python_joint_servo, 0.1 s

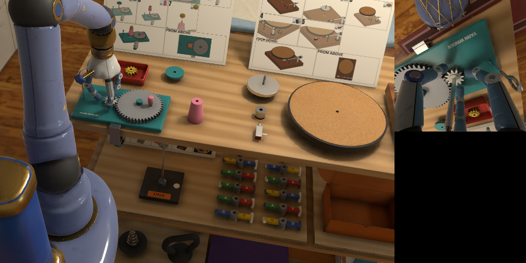R joints -26 15 -29 118 10 51 -42, 416 1 42, -1 0 -100, 83 55 -1, 43, tips 0 -35 147, 15 9 147, -30 17 147. Torso joints 446. Base. Camera -631 -345 966, 72 5 -69, 14 -99 8
arm.servo_j([-0.451, 0.264, -0.510, 2.052, 0.166, 0.894, -0.740])
arm.gripper.move(0.043)
arm.move_thumb(0.000, -0.035, 0.147)
arm.move_index(0.015, 0.009, 0.147)
arm.move_middle(-0.030, 0.017, 0.147)
torso.move(0.446)
base.move(0.000, 0.000, 0.000)

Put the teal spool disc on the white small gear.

arm.servo_j([-0.464, 0.214, -0.518, 2.008, 0.129, 0.980, -0.707])
arm.gripper.move(0.070)
arm.move_thumb(0.000, -0.044, 0.147)
arm.move_index(0.038, 0.022, 0.147)
arm.move_middle(-0.038, 0.022, 0.147)
